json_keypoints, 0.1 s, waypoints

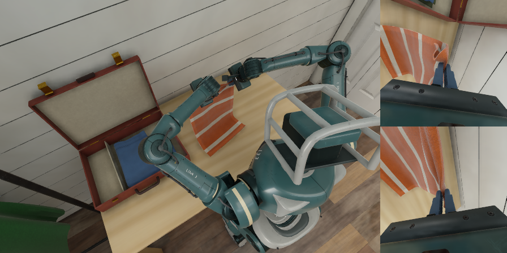R 502 -97 302, 58 0 -82, 82 0 58, 8. L 502 96 316, 57 0 -82, 82 0 57, 5. Base. Camera -42 360 1006, 51 -20 -84, -49 -87 -9
{"right": {"points": [432.7, -97.1, 400.0, 490.7, -97.1, 294.1, 513.2, -97.1, 310.0]}, "left": {"points": [434.1, 95.8, 415.0, 512.8, 96.0, 323.6, 492.1, 96.0, 309.2]}, "base": [0.0, 0.0, 0.000]}

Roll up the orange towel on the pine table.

{"right": {"points": [401.0, -96.0, 462.7, 470.4, -96.1, 364.0, 488.9, -96.0, 380.1]}, "left": {"points": [401.8, 97.0, 477.3, 489.4, 97.0, 394.4, 470.8, 97.0, 378.4]}}
